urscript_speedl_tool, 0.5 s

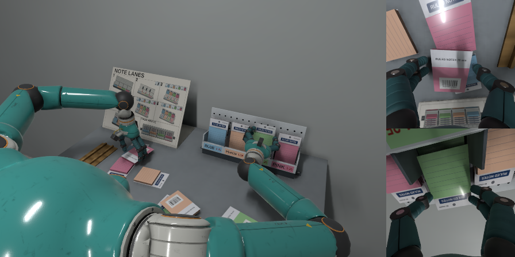R 264 555 813, 41 8 91, -90 -15 42, 69, tips 0 -42 146, 12 45 146, -12 43 147. L -251 654 838, 1 100 -1, -81 1 59, 86, tips 0 52 145, 12 -51 147, -12 -51 147. Base. Camera 690, 0 54 84, 100 1 0

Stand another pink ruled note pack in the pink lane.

speedl(in_tool([0.045, -0.008, 0.005, 0.00, 0.00, 0.00]), a=5) # right
rq_move(144) # right
set_thumb([0.000, 0.000, 0.000]) # right
set_index([0.000, 0.000, 0.000]) # right
set_middle([0.000, 0.000, 0.000]) # right
speedl(in_tool([0.001, 0.000, 0.020, 0.00, 0.00, 0.00]), a=5) # left
rq_move(81) # left
set_thumb([0.000, 0.000, 0.000]) # left
set_index([0.000, 0.000, 0.000]) # left
set_middle([0.000, 0.000, 0.000]) # left
set_base([0.000, 0.000, 0.000])
